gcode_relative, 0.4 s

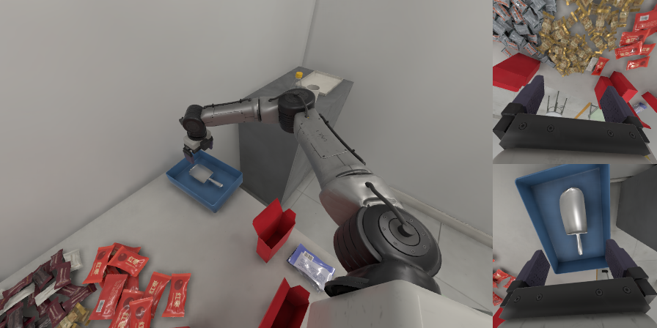R 580 -472 199, 15 -3 -99, -21 -98 0, 94. L 459 329 362, 0 0 -100, 0 -100 0, 94. Base. Head -66 49. Camera 192 -71 721, 27 -60 -75, -91 -40 0

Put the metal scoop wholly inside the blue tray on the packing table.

M2
